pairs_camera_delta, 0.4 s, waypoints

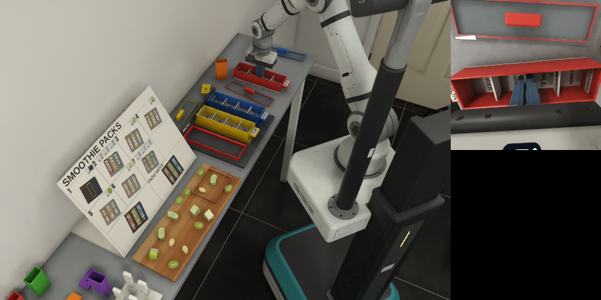R 136 -290 1750, 0 66 75, -89 -34 30, 2. Base. Camera 2003, 0 -66 -75

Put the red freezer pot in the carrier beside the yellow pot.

position x=-3 y=+2 z=-60 rotation rx=+0.1 ry=-0.1 rz=+0.1 grip=-2 | base forward=+0 left=+0 turn_left=+0.0
